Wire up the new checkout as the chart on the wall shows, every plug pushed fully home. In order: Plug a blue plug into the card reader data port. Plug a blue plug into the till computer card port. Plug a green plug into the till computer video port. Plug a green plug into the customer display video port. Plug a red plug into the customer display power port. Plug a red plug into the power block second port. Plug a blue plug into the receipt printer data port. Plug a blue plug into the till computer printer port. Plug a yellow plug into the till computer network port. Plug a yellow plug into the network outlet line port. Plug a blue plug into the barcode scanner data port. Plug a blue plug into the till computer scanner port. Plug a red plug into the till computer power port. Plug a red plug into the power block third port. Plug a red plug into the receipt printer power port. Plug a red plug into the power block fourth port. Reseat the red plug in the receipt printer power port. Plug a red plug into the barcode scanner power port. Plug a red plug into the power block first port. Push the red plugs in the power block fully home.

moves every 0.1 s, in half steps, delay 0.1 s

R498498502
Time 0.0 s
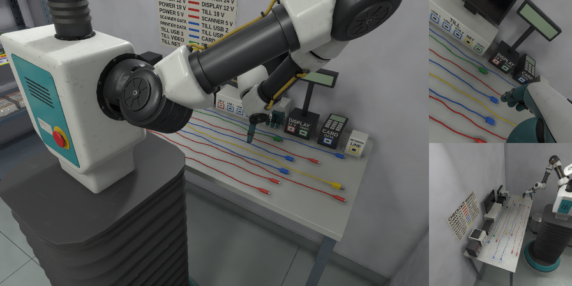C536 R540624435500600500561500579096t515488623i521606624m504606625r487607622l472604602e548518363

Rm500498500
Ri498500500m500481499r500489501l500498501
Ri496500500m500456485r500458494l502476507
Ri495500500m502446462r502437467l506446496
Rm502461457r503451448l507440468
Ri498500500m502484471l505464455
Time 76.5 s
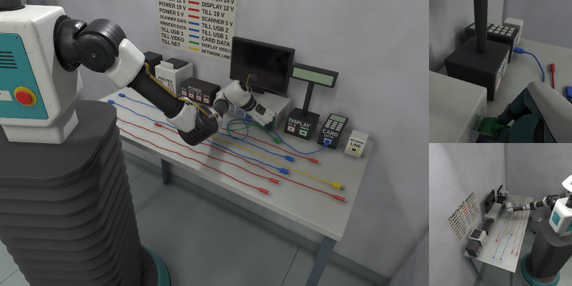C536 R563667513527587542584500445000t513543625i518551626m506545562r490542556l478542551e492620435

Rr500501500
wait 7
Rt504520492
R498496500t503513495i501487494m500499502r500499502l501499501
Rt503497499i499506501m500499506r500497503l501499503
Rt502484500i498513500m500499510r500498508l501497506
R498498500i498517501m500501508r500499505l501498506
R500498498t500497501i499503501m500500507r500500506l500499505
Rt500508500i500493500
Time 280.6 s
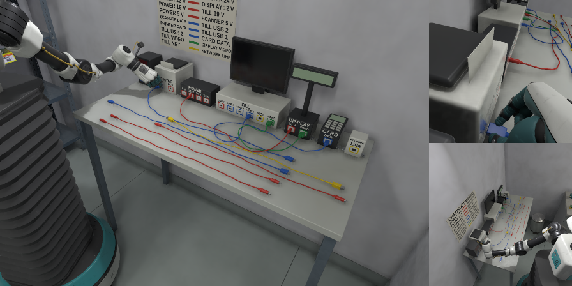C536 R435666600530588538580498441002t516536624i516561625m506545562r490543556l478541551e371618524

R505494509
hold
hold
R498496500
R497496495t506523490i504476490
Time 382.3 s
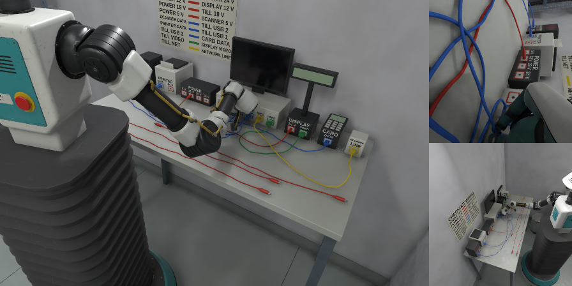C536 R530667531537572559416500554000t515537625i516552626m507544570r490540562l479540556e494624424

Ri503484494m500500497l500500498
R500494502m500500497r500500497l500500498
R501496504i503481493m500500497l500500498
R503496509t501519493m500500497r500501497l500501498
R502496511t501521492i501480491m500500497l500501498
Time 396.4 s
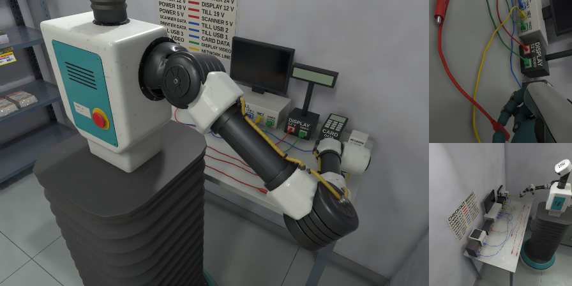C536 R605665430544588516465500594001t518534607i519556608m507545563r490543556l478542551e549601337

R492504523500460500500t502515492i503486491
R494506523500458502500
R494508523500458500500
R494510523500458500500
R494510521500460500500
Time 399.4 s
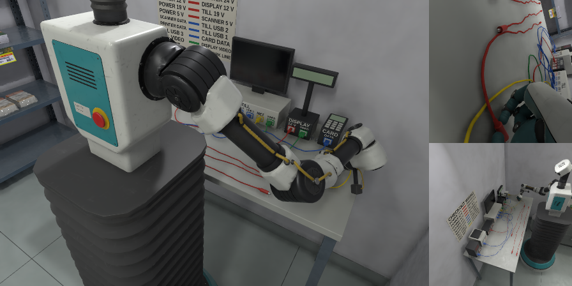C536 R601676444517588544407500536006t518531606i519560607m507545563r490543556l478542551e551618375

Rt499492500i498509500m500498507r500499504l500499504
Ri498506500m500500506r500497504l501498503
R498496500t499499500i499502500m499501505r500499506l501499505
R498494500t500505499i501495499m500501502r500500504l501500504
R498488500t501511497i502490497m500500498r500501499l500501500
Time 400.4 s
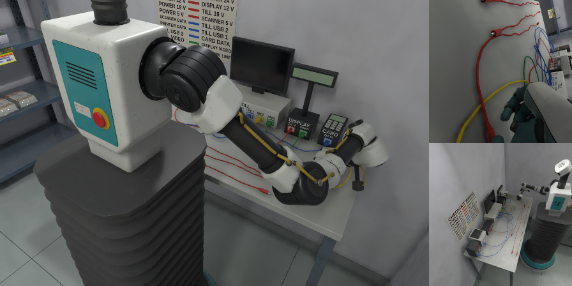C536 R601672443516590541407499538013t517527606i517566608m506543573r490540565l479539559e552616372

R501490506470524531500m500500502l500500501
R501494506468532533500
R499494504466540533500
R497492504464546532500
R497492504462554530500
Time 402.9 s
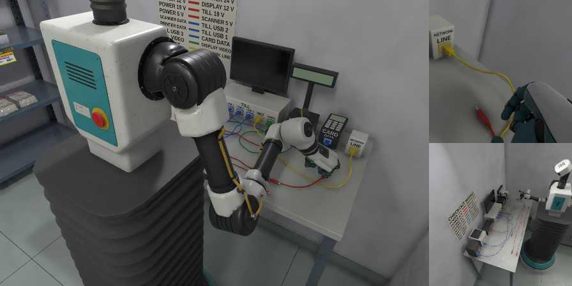C536 R594663437512592536595500469013t517527607i517567608m506543574r490540566l479539560e515638367

R494498497520512491500
R498496502507504497500
R498498502
hold
R500500502500500500500
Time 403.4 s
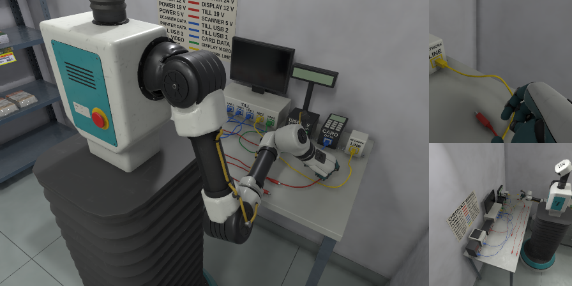C536 R594662437517588544593500464013t517527607i517567608m506543574r490540566l479539560e513638364

R509510506500514500500
R520522514500530500500
R525530519500538500500
R527532521500540500500
R527534519500540500500
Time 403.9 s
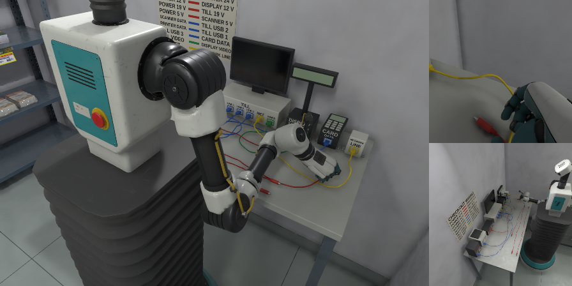C536 R599667439525588540584500446013t517527607i517567608m506543574r490540566l479539560e512640373

R525534519498536498500
R518532513498524500500
R510526510500512500500t500504500i500496500
R503516505t500505500i501495500
R500508502i501495500
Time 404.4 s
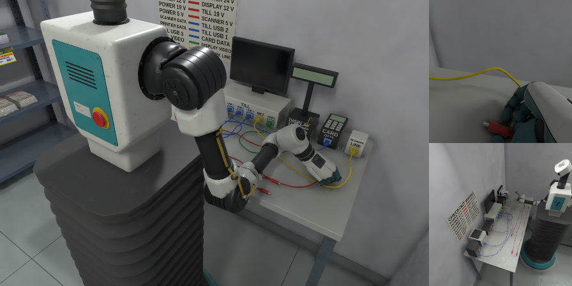C536 R604676442533588533570500429010t517529607i517565608m506543574r490540566l479539560e513640387

R498502500i501495500
Rt500501500i500495500
R498500500t500502500i500495500
Rt500503500i501495500
Rt500504500i500499500
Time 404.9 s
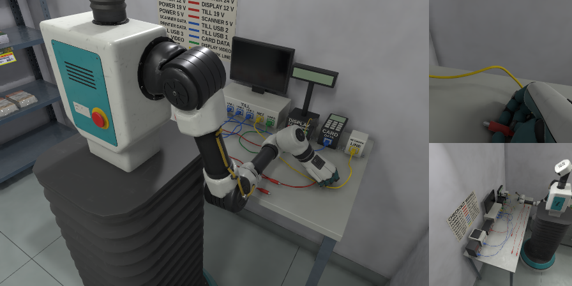C536 R604677442533588533570500429002t518533607i518558608m506543574r490540566l479539560e513639388

Rt500504498i501496498m500500499r500500499l500500499
Rt501509495i502490494m500500497r500500497l500500497
Rt501514492i503486491l501500497
Ri502486492m500500497r500500497
Rm500500497r500500497l501501497
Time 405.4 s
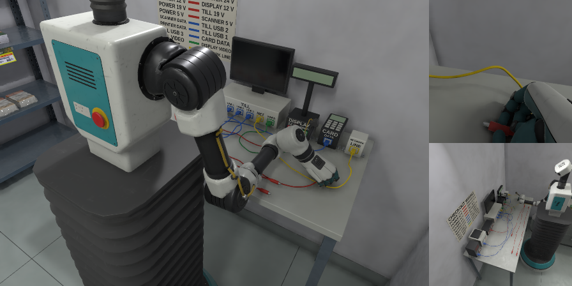C536 R604677442533588533570500429000t518535606i519556608m506543571r490540563l479539557e513640388

Rm500500497r500500497
Rm500500497r500500497l500500498
Rm500500497r500500497l500500498
hold
Rt501514492m500500497r500501498l500501498
hold
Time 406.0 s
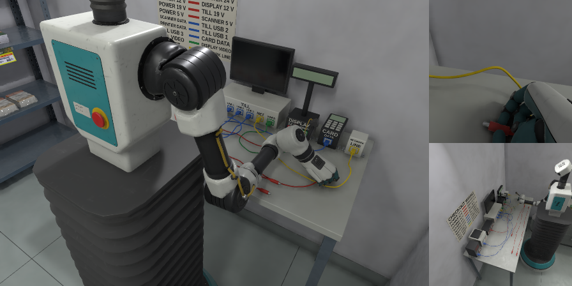C536 R604677442533588533570500429000t518535606i519556608m507543565r490541558l479540552e513640388

hold
Rm500501498r500501499l500501499
hold
R498482500
R498460500m500501500r499501499
R506436487500510498500t501511494i502488493m500501500
R515426472500520498500t501507497i501492496
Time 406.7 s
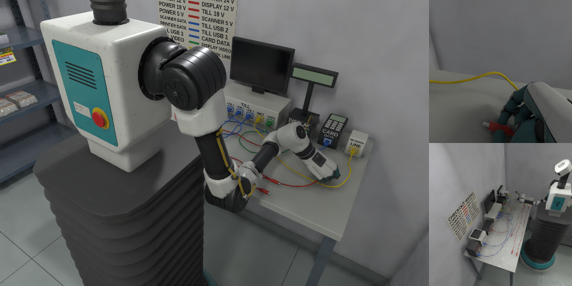C536 R604672442533588533570500428000t518535606i519556608m507545563r490542556l478542551e514639387

R524432456500530500500t501506497r500501499
R530446446500536500500t501508496i502491496
R533478439500538500500t501510495i502490495
R534510435500538500500t501511494i502489493
R525520452500528498500t501509495i501491494
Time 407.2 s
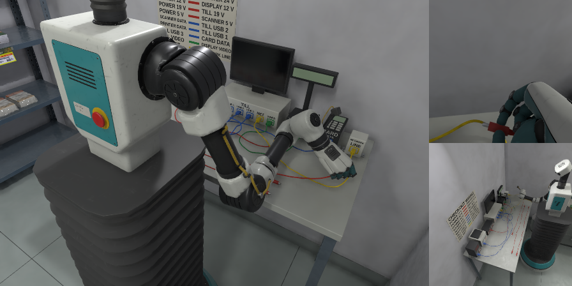C536 R612661429542588522547500412001t518535607i520556609m507545563r490543556l478542551e523637386

R510510477t500507497i500493496
R499500496498502500500i501493496
hold
Rt501507496
hold
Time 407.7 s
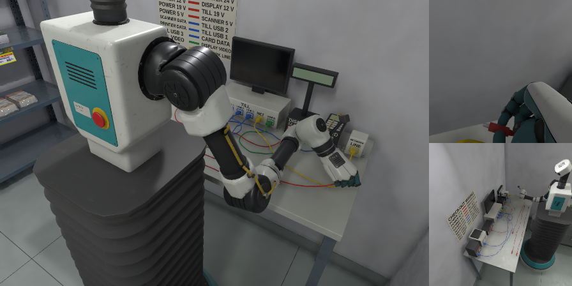C536 R614664424544588518539500408001t517534607i519555608m507545563r490543556l478542551e526635384

hold
B500504503
B501512511
B501523522
B501534532
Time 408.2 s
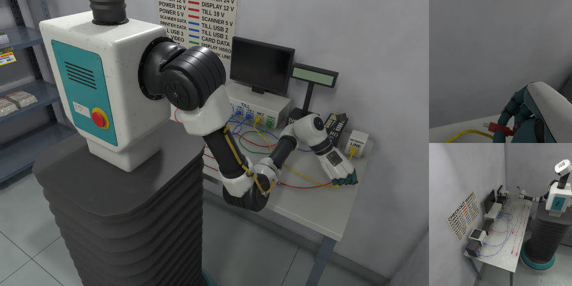C536 R612664428543588520541500409001t517534606i519555608m507545563r490543556l478542551e524635386

B502544540
B502553548
R498496502 B502559554
B501564559
B501566562
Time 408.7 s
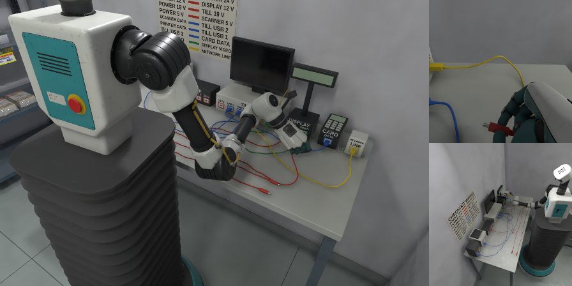C536 R582664470540588526556499417001t517534606i519555608m507545563r490543556l478542551e505636411

B501568563
B501567562
B501565560
B501560556
B501553550
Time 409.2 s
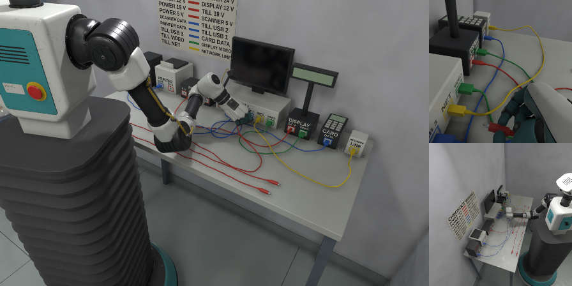C536 R529664519532588535574499433001t517534606i519555608m507545563r490543556l478542551e466635445

B501545542
B501536533
B501526524
B501514513
hold
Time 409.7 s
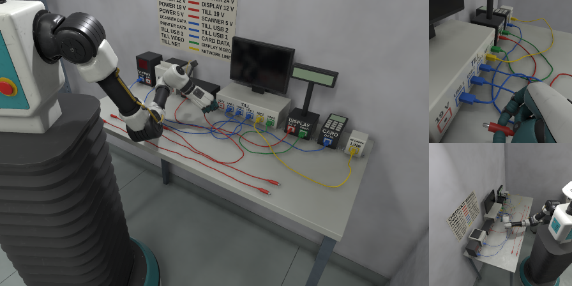C536 R501663536529588538581499442001t517534606i519555608m507545563r490543556l478542551e448635456

hold
hold
hold
hold
hold
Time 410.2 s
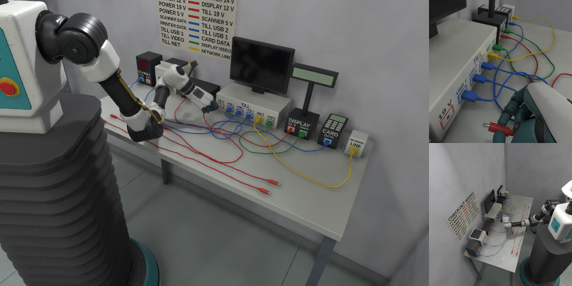C536 R502664536528588539581500442001t517534606i519555608m507545563r490543556l478542551e447635456

hold
hold
hold
hold
R515510519
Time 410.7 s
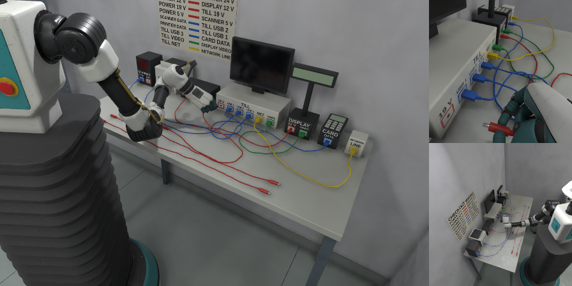C536 R502664536528588539581500442001t517534606i519555608m507545563r490543556l478542551e447635456

R532522538500502500500
R541526546
R535522541498502502500t501509496i502492496
R525514531t501510495i502491495
R515506521t502511494i502490494
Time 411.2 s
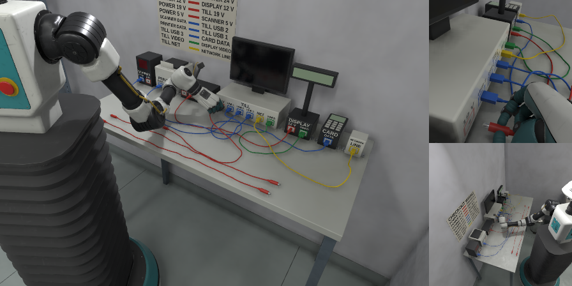C536 R510670545528589537580500441001t517534606i519555608m507545563r490543556l478542551e449632465

R506502509t501513493i501488493
R500498502t501509495i499492495
Rt501507496i497494496
hold
hold
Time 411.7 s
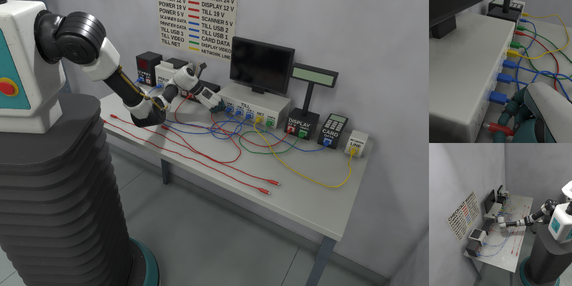C536 R512671547528589537580500441001t517534606i519555608m507545563r490543556l478542551e449630469

hold
hold
R498494498
hold
hold
R498496498
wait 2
R500498500
R502498502
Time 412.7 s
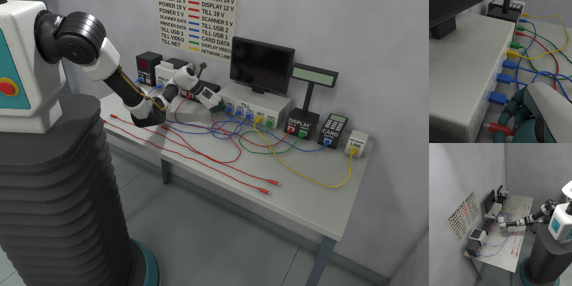C536 R512670547528589537580500441001t517534606i519556608m507545563r490543556l478542551e449630469

R501496504
R501496504
R503496507
R503496507
hold
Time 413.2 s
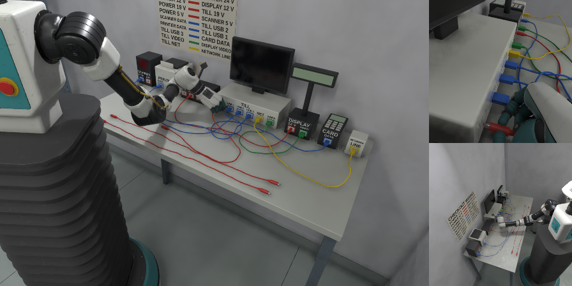C536 R513671549528589537580500441001t517535606i519556608m507545563r490543556l478542551e449629471

Rt502508496i502492496
Rt502510495i502491495
Rt502511494i502489494
Rt503513493i502488493
R500496502500502498500t504518490i503483489
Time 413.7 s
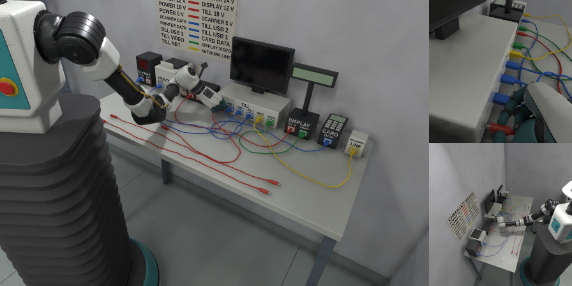C536 R513671549528589537580500441001t517535606i519556608m507545563r490543556l478542551e449629471

R498496502502506498500t504519489
R499496504502506500500
R501496504500506500500
R503494507500506500500
R505492509
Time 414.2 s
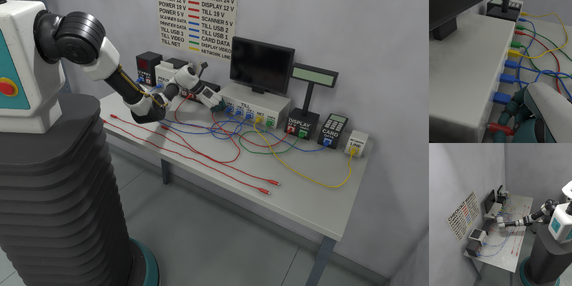C536 R513671549530588536578500437000t517535606i519555608m507545563r490543556l478542551e448628474

R506490511
R506490509
R506494509
R504500511t504519489i504482488
R504504511
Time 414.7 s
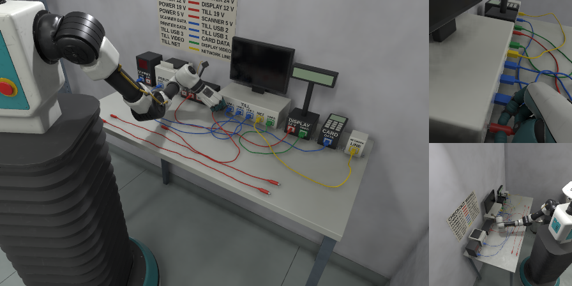C536 R513670550530588536577500436000t515535606i519556608m507545563r490543556l478542551e448627475

hold
R505498509
R503490509
R504488511
R504488511
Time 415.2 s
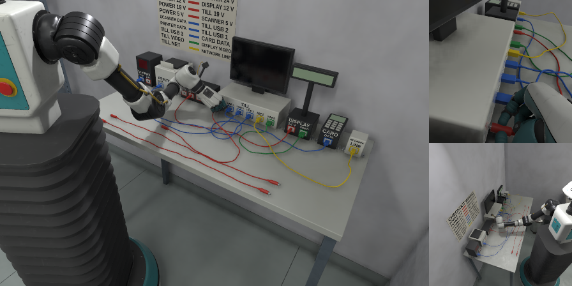C536 R513671550530588536577500436000t515535606i519556608m507545563r490543556l478542551e448627475

R503494509
R501498506
R501502506
hold
R503498509
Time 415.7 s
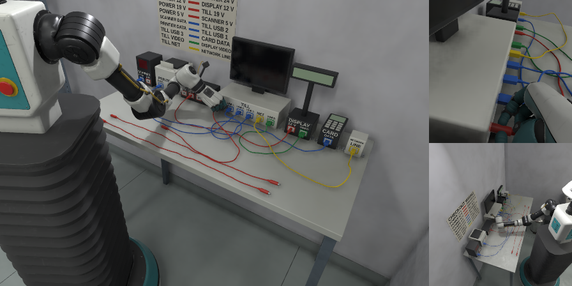C536 R514671551530588536577500436000t515535606i519556608m507545563r490543556l478542551e448627476

R503492509
hold
R505494509
hold
hold
